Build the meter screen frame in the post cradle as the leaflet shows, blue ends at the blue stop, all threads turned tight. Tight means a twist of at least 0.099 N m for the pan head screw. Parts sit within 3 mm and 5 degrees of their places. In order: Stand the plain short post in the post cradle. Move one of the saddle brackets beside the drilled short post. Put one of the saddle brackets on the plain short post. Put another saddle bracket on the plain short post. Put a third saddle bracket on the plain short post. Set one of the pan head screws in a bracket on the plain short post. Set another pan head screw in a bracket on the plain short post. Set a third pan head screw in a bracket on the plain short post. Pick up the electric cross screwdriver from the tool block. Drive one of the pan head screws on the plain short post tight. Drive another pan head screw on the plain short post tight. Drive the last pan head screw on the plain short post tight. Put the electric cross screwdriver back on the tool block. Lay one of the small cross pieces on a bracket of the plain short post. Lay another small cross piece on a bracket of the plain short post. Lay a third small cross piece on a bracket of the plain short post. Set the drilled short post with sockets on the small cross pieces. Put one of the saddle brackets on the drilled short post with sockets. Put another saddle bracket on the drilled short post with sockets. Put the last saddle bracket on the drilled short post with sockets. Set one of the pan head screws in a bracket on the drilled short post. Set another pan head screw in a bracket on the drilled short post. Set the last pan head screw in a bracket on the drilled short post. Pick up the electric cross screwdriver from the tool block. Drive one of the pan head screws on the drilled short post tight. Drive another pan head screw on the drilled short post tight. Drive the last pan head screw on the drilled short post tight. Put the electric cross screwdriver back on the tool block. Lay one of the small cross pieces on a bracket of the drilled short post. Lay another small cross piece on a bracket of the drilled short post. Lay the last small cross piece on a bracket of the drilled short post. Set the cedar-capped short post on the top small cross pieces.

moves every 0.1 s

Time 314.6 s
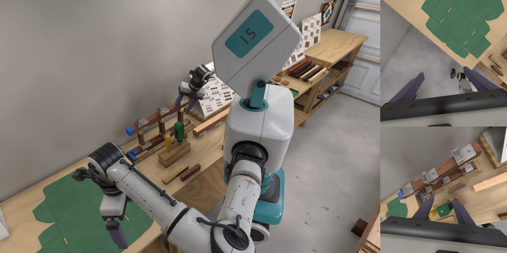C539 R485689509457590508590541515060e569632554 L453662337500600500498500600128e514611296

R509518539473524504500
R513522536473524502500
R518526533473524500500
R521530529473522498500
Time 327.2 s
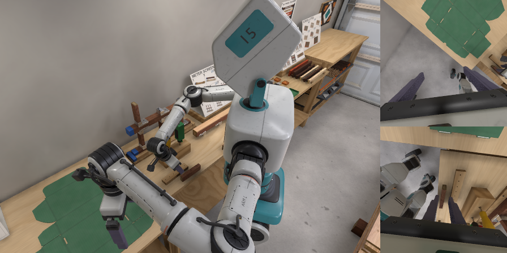C539 R485730441532591528434500575031e502648483 L453662337500600500498500600128e514611296

R510518509
R513525511
R514531512
R513533511
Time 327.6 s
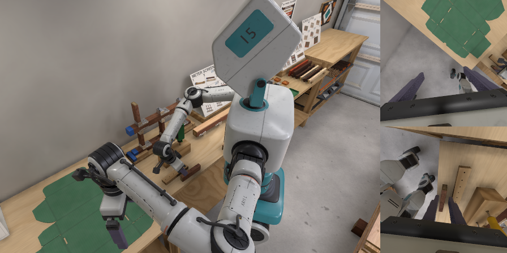C539 R490741445532591528434500575031e503653488 L453662337500600500498500600128e514611296

R510529509
R507521506
R504512504
R502506502
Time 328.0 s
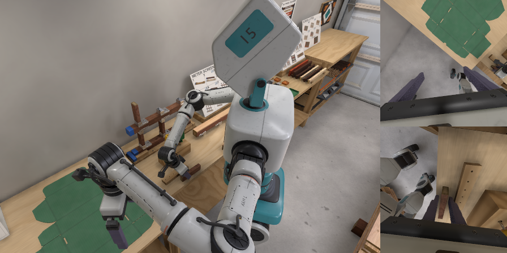C539 R494750448532591528434500575031e505658490 L453662337500600500498500600128e514611296

R501503501
hold
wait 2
R500500500500500500469
hold
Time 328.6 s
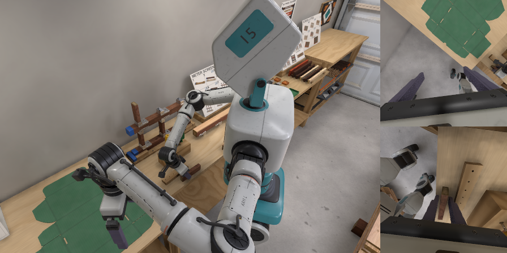C539 R494751449532591528434500575031e505658490 L453662337500600500498500600128e514611296

hold
hold
hold
hold
R500497500
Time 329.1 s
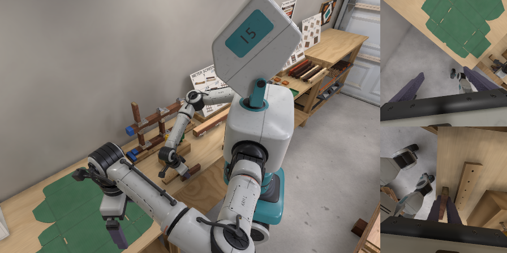C539 R494751449532591528434500575018e505658490 L453662337500600500498500600128e514611296

R500491500
R500480500
R500469500
R499458501501500501500
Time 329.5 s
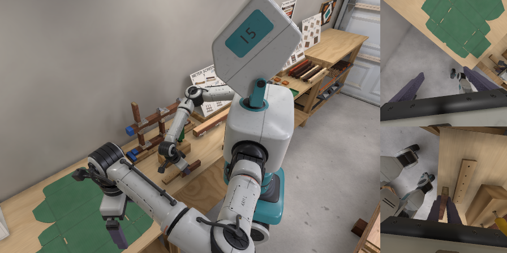C539 R494741449531591528434500575018e504654492 L453662337500600500498500600128e514611296

R498447503502502501500
R498440506503503503500
R496438509505505505500
R493439513507507507500e502459507
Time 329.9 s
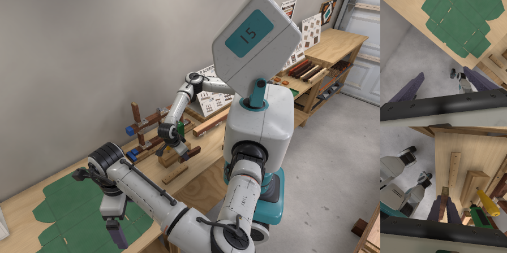C539 R492715452526591531439491579018e504638497 L453662337500600500498500600128e514611296

R490441518508509510500e506446505
R487445523510511514500e511444507
R485449529511513518500e516444506
R482454533511515520500e520448508
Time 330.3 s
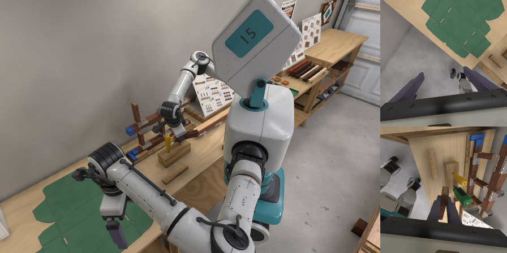C539 R486691463511590541459466585018e509615501 L453662337500600500498500600128e514611296

R480458536510516523500e521458511
R478463538509516525500e521468514
R478467541508516526500e522474516
R477470542507516528500
